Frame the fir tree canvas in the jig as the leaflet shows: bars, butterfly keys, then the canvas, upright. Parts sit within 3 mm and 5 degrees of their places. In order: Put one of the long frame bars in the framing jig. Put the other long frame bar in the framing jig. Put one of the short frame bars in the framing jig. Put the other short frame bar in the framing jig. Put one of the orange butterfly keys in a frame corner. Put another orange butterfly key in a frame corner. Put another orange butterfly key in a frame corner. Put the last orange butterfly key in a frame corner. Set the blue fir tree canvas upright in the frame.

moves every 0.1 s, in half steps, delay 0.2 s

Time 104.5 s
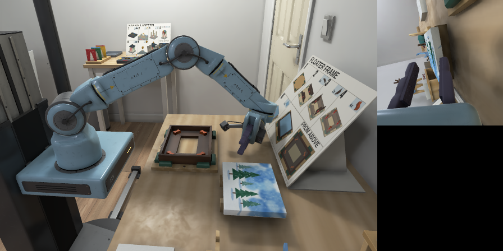C527 R539605406453526416500595530034e498540454

hold
hold
hold
R497502485499500502500
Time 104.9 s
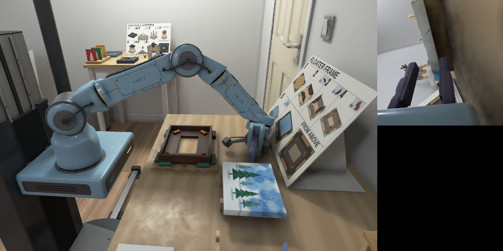C527 R543609399464518408501598519034e500545454

R492504469
R489504467499502502500
R491500477
R495498485
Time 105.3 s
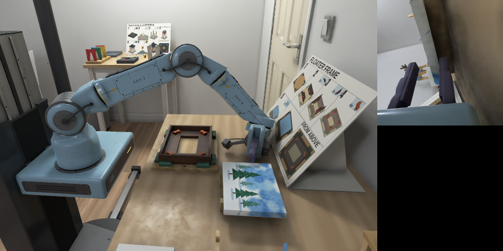C527 R542609396464517408501598518034e500545452

hold
R498498499
R500500500500500500466
hold
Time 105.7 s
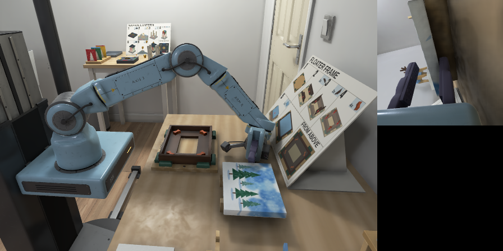C527 R541609393463517409500598518034e500544450

R500500500
hold
hold
hold
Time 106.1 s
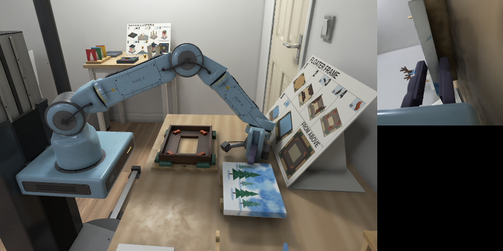C527 R541609393463517409500598518018e500544450

R500498500
R500480500e494482492
R496460505
R484454528
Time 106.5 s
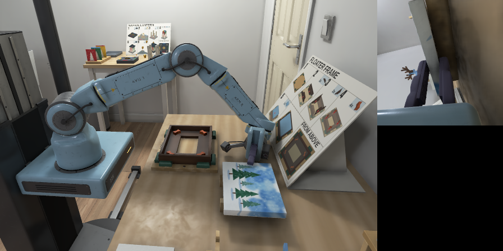C527 R541609393463516408501599517016e500544450

R470460556
R456468578
R447478592
R444486599
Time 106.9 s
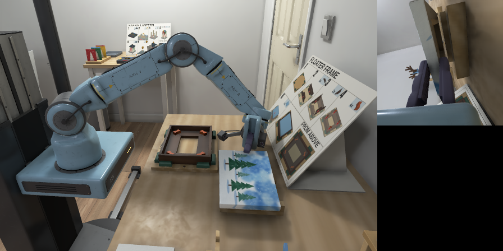C527 R538600399463517409500598518015e496535453

R446490596
R445492598e468476546
R445492598
R443494596
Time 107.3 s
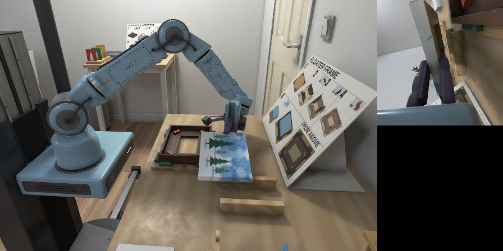C527 R527596419464517408500598518015e489527465

R444496599
R445498598
R446500596
R456504576
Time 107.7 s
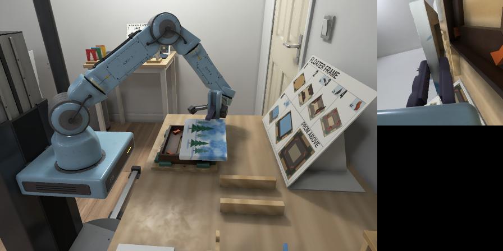C527 R515595440464517408500598518015e481523475

R467508556
R484506528
hold
hold
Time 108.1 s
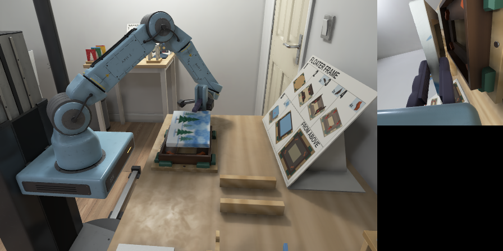C527 R505596457463517408500598518015e476522484

hold
R500506500500502500500
R501512498
R503518500
